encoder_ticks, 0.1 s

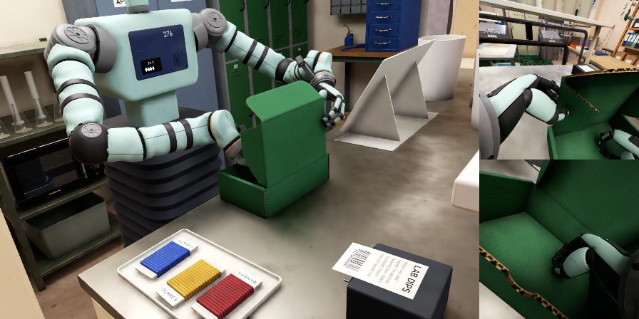R joints 48 31 -68 101 39 -81 109, 466 -22 13, 6 21 -98, 100 1 6, 0, tips 13 37 102, 18 48 104, 4 46 102. L joints 37 42 -30 99 77 -54 72, 539 103 168, 0 -79 -62, -100 -1 2, 16, tips 11 -26 103, 22 -53 104, 4 -55 104. Torso joints 372. Base. Camera 1008 -653 456, -65 65 -39, 73 68 -9
2600,2404,1272,3199,2494,1128,3289,0,13,37,102,18,48,104,4,46,102,2467,2530,1709,3171,2927,1436,2862,16,11,-26,103,22,-53,104,4,-55,104,372,0,0,2048

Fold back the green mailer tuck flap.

2595,2401,1267,3188,2488,1142,3287,6,13,30,104,18,49,105,4,49,105,2460,2547,1717,3170,2951,1440,2842,32,15,-16,105,18,-61,105,4,-61,105,371,0,0,2048
